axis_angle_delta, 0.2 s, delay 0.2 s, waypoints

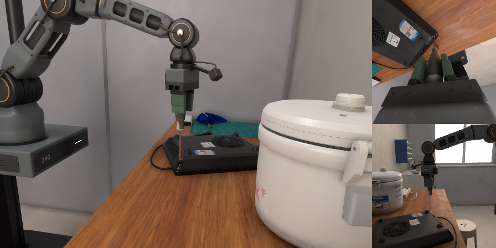R 596 -27 198, 1 1 -100, -32 -95 -1, 32. Camera 700 -672 313, -14 96 -24, 99 15 4

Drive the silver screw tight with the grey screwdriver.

position: 0.0 0.0 -0.2; rotation: 0.21 0.15 -0.97 0.2; gripper: 0.0
